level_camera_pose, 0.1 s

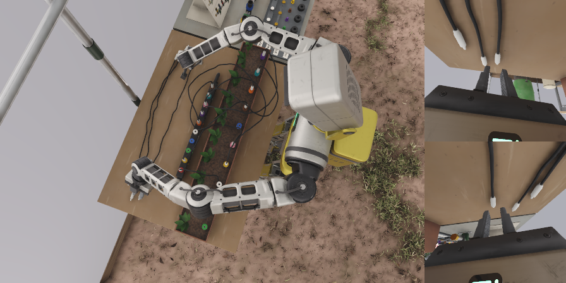R -87 1089 651, 9 82 57, -99 0 16, 24. L -321 1087 -11, -28 82 -50, 87 0 -49, 24. Base. Camera 1135, 0 98 20, 100 0 0
R478772413509582557401500516024 L420772247472582450587500451024 B500500500

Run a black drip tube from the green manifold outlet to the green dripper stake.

hold
